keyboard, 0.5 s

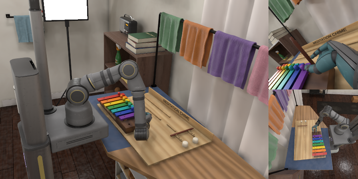R 67 734 1196, -48 17 86, 87 1 49, 13, tips 13 21 105, 12 58 106, 5 35 59. Base. Camera 838, 2 44 90, 100 -4 0

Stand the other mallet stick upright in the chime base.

> d8 r4 s12 middle 0 0 2
